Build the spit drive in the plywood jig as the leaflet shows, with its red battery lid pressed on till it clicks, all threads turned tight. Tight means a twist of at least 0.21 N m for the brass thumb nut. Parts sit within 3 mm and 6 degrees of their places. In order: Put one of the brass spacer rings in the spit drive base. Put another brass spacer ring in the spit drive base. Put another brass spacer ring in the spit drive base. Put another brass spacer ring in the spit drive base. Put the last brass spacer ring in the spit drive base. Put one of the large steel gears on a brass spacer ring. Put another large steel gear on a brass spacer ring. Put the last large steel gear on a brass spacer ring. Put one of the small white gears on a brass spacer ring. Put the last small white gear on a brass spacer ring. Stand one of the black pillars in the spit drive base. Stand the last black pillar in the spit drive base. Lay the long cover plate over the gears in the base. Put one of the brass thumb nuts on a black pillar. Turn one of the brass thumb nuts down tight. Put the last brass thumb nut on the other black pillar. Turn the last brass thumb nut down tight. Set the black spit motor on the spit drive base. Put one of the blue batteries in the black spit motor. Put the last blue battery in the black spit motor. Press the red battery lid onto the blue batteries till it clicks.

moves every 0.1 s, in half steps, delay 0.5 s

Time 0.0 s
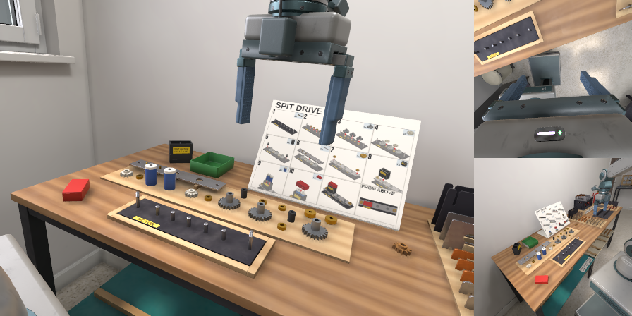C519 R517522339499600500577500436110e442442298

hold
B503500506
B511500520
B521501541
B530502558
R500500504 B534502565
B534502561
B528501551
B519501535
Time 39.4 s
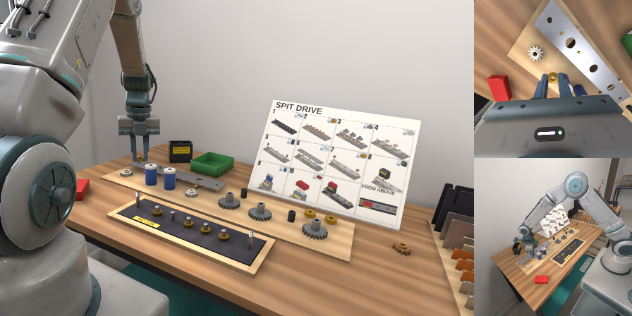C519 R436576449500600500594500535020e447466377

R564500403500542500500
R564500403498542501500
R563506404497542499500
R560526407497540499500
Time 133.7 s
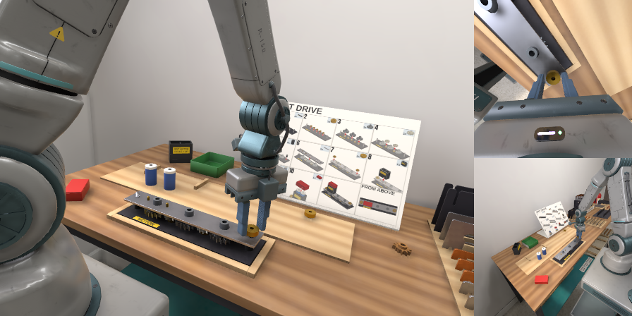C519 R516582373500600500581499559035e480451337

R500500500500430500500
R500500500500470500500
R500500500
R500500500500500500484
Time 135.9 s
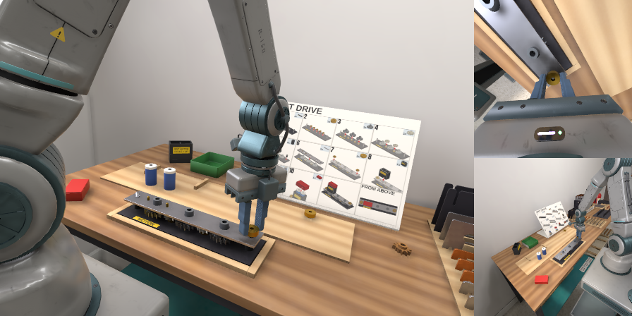C519 R516582374500600500589500545027e480451337

R498498496501612502500
R498498496501614502500
R496498497500614500500
R496498497500614500500
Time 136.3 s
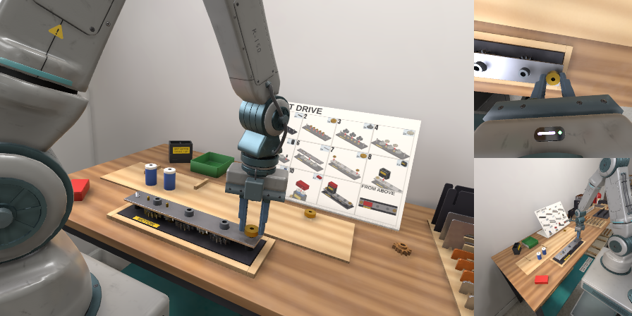C519 R516582374500600500595500469027e476451341

R496498497502614499500
R496498497503614501500
R496498497503614501500
R496498497501614502500
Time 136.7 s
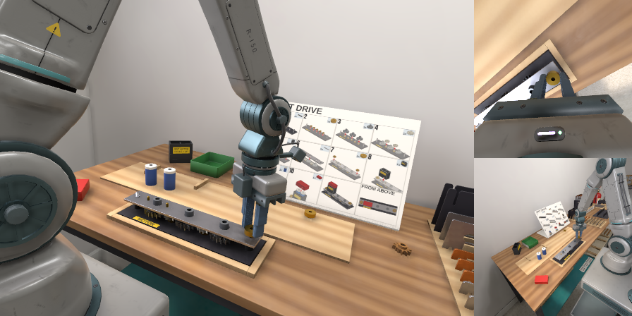C519 R516582374500600500545500411027e473451345

R496498497500614500500
R497498499500614500500
R497498499500614500500
R497498499502614499500e473510533
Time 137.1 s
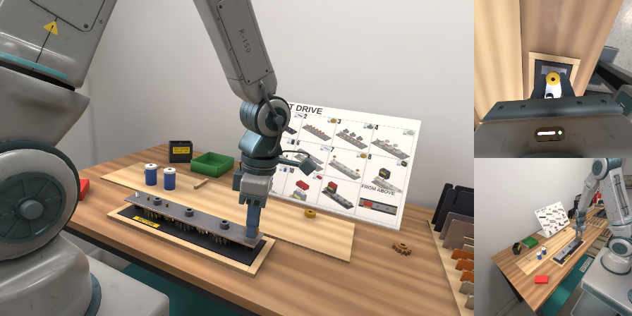C519 R516582373500600500469500405027e470452349

R497498499502606499510
R499498498502570499508
hold
R502500499500504500500
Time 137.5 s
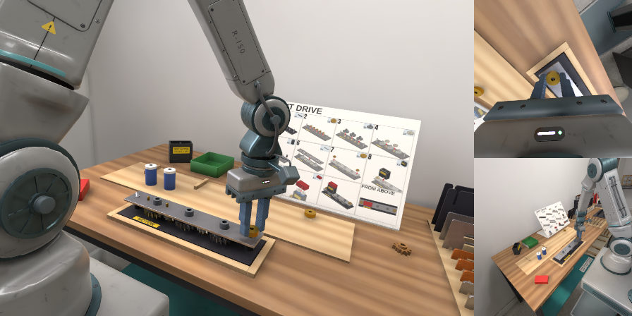C519 R516582373500600500411500455027e466453354

R501500502500492500500
R498500501498456501500
R500500500498416501500
R502500499500392500500
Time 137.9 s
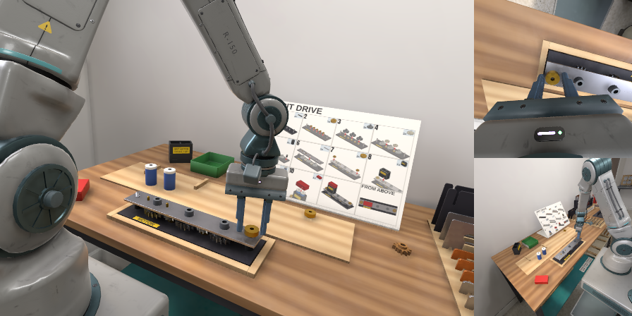C519 R515582373500600500401500514035e461455360

R500500500500386500500
R497500499500386500500
R500498500500386500500
R500498500500386500500
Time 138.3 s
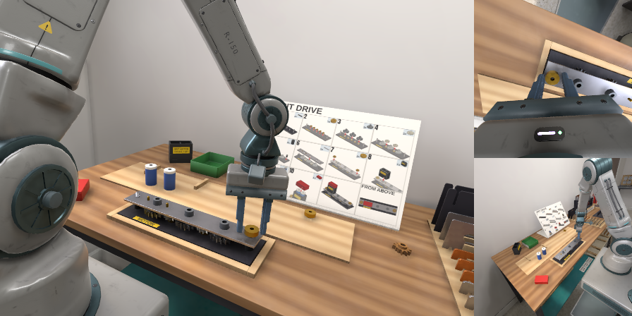C519 R515582373500600500400500496035e462455359

R501500502498386501500
R501500502498386501500
R500500500500386500500
R500500500500386500500
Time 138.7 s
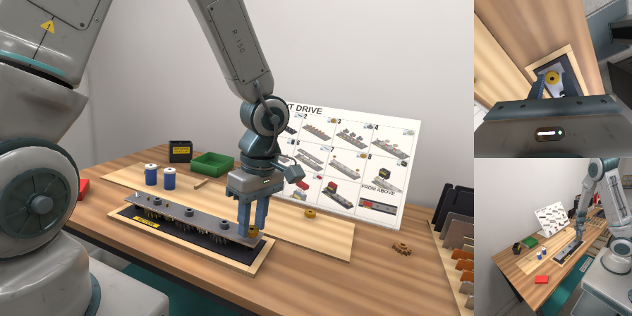C519 R515582373500600500432500427035e466453353

R499500498500388500500
R501500502498388501500
R500500500500386500500
R500500500500386500500
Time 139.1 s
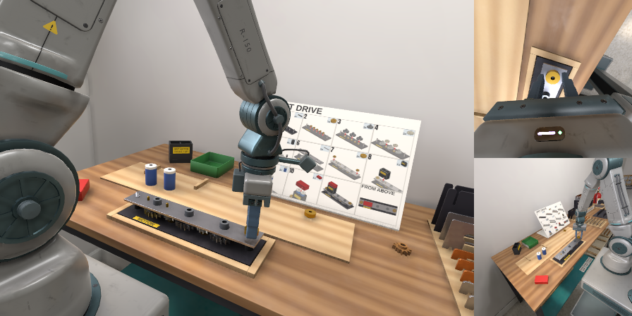C519 R516582373500600500504500400035e470452348

R500500500500386500500
R500500500499386498500
R500500500499386498500
R500500500498386501500
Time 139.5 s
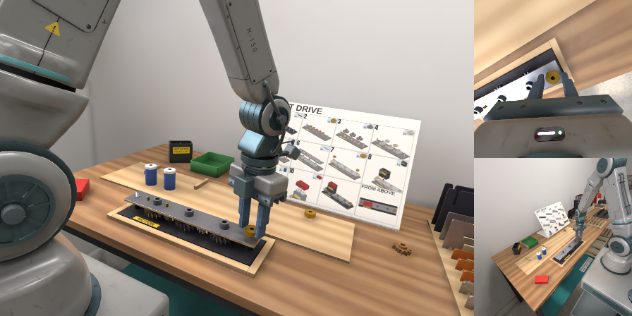C519 R516582373500600500573500432035e474451344

R500500500498388501500
R500500500500388500500
R497500499500386500500
R500500500500386500500
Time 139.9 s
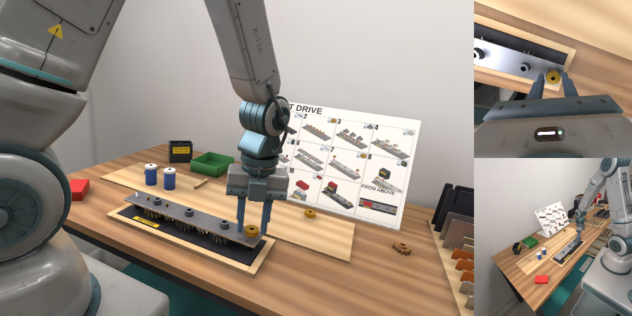C519 R516582373500600500600500504035e477451340

R500500500500394500500
R500500500500430500500
hold
hold
